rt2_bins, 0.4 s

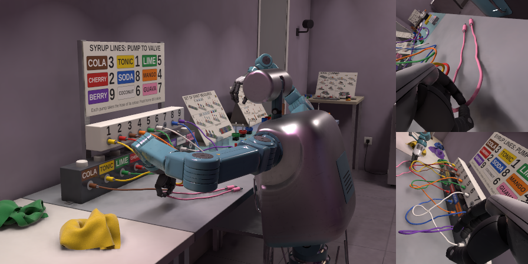R 427 -372 288, 8 17 -98, 58 79 19, 25, tips 15 27 124, 24 67 126, 7 67 125. L 424 309 29, 9 -3 -100, 7 100 -2, 0, tips 17 -38 107, 19 -53 109, 6 -44 63. Base. Camera -335 1575 520, 44 -88 -18, -89 -45 0

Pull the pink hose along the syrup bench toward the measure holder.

0 128 128 128 128 128 128 190 128 128 128 128 128 128 128 128 128 99 134 182 123 121 129 254 128 128 128 128 128 128 128 128 128 128 128 128
